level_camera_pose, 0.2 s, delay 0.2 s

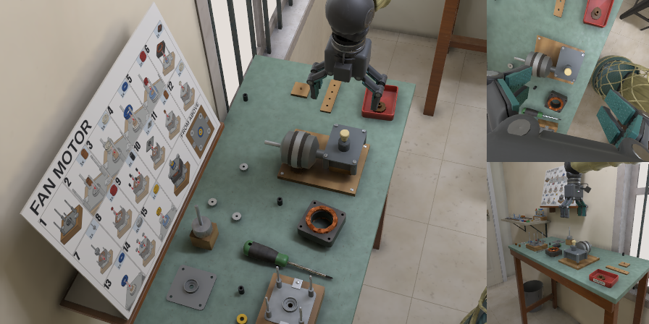R 116 1026 907, 0 100 0, 94 0 -33, 112. Camera 1278, -8 80 59, 100 9 0
R529757477500600500594500467112

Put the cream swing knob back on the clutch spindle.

done
